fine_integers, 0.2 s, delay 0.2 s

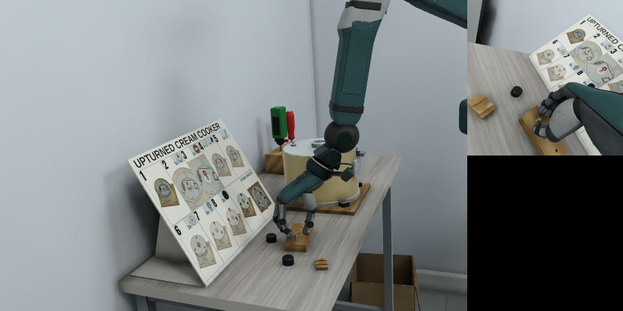R 505 -230 42, -1 0 -100, 88 -48 0, 22, tips 15 28 124, 24 65 126, 6 65 125. Base. Camera 1092 635 499, -44 -86 -25, -87 48 -10
50475,-22973,4204,-27025,-15958,66,2165,1511,2839,12421,2399,6487,12564,622,6522,12547,0,0,0

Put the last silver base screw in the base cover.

50595,-23010,3297,-27063,-15941,97,1961,1518,3086,12420,2394,6217,12554,621,6271,12542,2,0,-2
